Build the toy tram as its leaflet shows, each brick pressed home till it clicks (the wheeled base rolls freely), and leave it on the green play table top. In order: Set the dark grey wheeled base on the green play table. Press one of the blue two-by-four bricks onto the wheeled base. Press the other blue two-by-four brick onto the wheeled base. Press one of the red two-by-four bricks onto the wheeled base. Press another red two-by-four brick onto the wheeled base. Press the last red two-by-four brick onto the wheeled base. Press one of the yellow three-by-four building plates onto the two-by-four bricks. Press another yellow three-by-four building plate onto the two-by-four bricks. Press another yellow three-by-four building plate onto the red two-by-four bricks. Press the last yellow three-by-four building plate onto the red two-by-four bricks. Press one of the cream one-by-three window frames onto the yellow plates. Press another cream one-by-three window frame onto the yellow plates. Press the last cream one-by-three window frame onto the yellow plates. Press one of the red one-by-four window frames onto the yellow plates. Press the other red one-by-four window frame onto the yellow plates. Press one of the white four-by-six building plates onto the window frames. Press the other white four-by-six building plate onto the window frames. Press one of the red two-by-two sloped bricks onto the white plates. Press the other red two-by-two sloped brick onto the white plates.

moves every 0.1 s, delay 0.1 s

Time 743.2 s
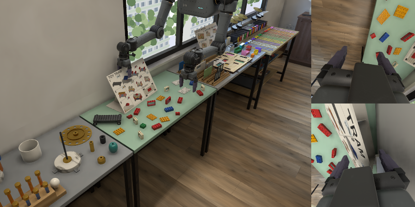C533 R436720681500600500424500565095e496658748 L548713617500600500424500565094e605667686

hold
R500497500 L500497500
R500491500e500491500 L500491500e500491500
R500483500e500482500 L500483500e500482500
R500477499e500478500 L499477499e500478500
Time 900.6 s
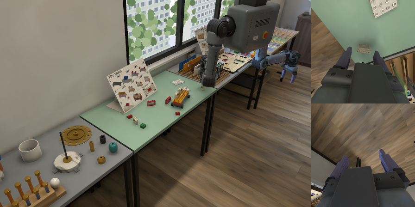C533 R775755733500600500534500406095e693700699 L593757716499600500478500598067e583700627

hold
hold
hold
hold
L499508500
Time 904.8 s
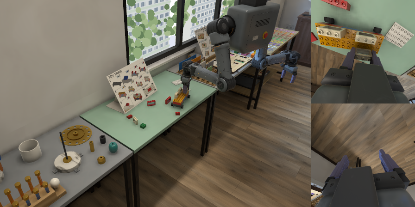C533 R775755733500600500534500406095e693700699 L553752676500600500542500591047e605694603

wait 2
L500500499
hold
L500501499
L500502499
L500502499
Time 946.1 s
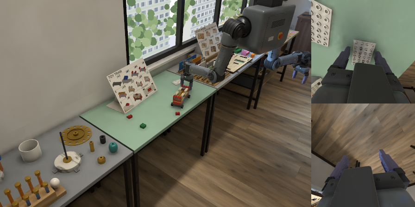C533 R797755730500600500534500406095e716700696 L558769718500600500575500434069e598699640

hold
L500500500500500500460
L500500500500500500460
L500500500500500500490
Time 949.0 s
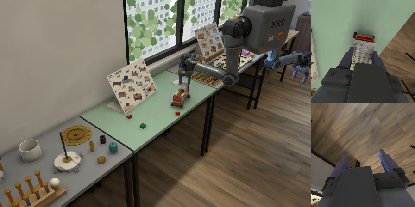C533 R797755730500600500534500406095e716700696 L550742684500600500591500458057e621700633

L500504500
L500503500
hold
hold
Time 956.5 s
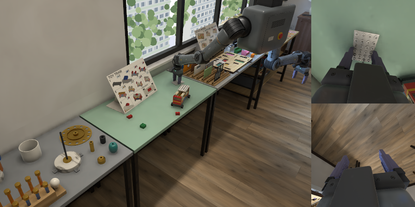C533 R797755730500600500534500406095e716700696 L541769746500600500557500418057e577679673

L499471475500497499500
L498468460500494499500
L497468449500492500500
L497469445500491500500
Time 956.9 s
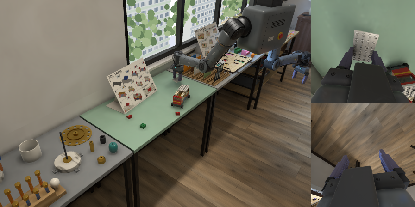C533 R797755730500600500534500406095e716700696 L540756734500600501562501421057e583689660

L497470445499491500500
L497472447499490500500
L498479452499490500500
L498486456499491499500
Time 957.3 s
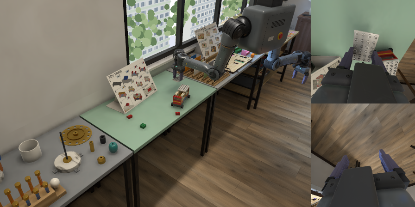C533 R797755730500600500534500406095e716700696 L539743710500600501573501431057e600697649

L498491451499490499500
L497494444499489500500
L497496439499488500500
L497497438500488500500
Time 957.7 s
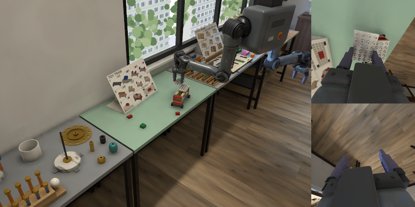C533 R797755730500600500534500406095e716700696 L538739687500600500582500443057e611699644

L497497439500490500500e521501482
L497499442499491500500e516502475
L497504453499493500500e511501480
L498510469500496500500e507500486
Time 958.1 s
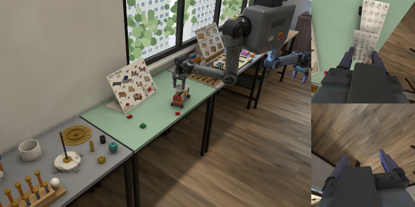C533 R797755730500600500534500406095e716700696 L537738661500600500590500457057e621699637

L499511487e503500488
L500510496e501501490
L500507500
L500504500
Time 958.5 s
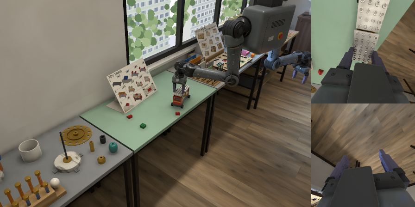C533 R797755730500600500534500406095e716700696 L537743655500600500591500459057e623699632

L500502501
hold
L500501500
hold
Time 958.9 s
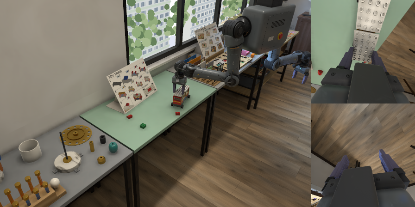C533 R797755730500600500534500406095e716700696 L537744655500600501591500459057e623700631

L500500500
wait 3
L501501501
L501501501500501500500
L501501501
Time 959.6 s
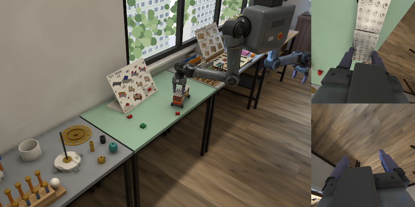C533 R797755730500600500534500406095e716700696 L537744656500600501591500459057e623700631

L501501500
L501502500
L500503500
L500503500
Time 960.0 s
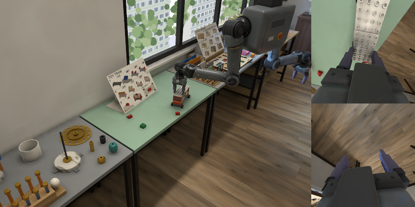C533 R797755730500600500534500406095e716700696 L538745656500600501591500458057e623700631

L501504500
L503507499
L504510499500500499500
L506513498
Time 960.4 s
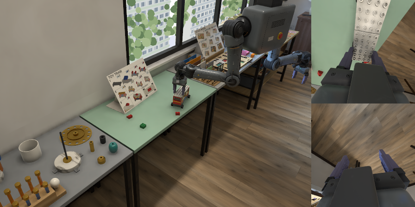C533 R797756730500600500534500406095e716700696 L537745656500600500591501458057e624699630

L508516498
L509518497
L509516497
L509516497
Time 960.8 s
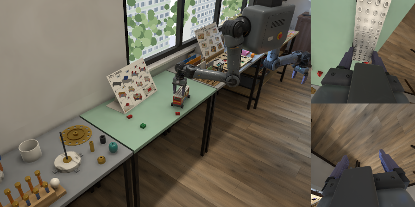C533 R796756730500600500534500406095e716700696 L538746656499600500591501458057e624699629

hold
hold
L505508498
L501501500500500499510
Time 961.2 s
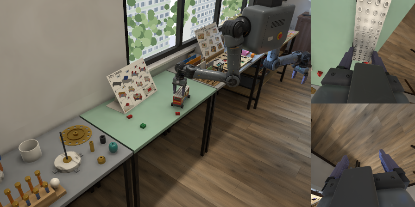C533 R796756730500600500534500406095e716700696 L538746656499600501591501458057e624699629

L500500500
hold
hold
L500498500500500499485
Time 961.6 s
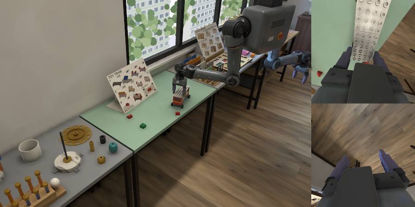C533 R797755730500600500534500406095e716701696 L538746656500600500591500458067e623700630

L497491499
L492485495500497500500
L480488483499491500500
L467496473499485500500
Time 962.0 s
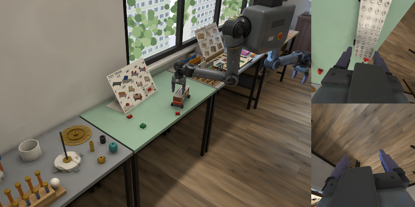C533 R797755730500600500534500406095e716700696 L535742654500600500592500462064e622700632

L459502467500480501500
L457507465500476501500
L458511464500474500500
L457513464500473500500
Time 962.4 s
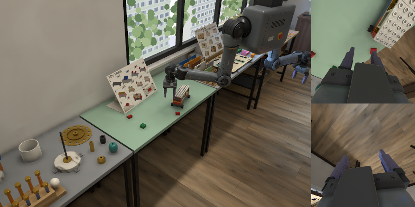C533 R797755730500600500534500406095e716700696 L517744639500600500600500493052e609700632

L457514464499472500500
L458514464499472500500
L458515465499472501500
L458515465499474501500
